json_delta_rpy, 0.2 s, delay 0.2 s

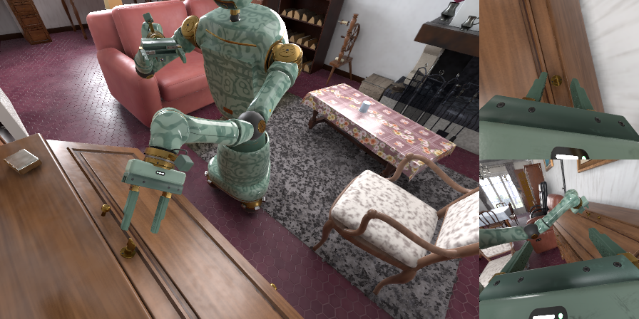R 464 -46 1105, 43 90 -10, 90 -43 5, 110. L 853 334 992, 75 36 -55, 65 -51 56, 46. Camera 922 606 1406, -58 -41 -70, -62 78 6

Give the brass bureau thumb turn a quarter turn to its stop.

{"right": {"position": {"x": 2.0, "y": 0.9, "z": -15.8}, "rotation": {"roll": 0.0, "pitch": 0.2, "yaw": 0.6}}, "left": {"position": {"x": -1.1, "y": 0.0, "z": -0.1}, "rotation": {"roll": 0.1, "pitch": -0.3, "yaw": -0.2}}}
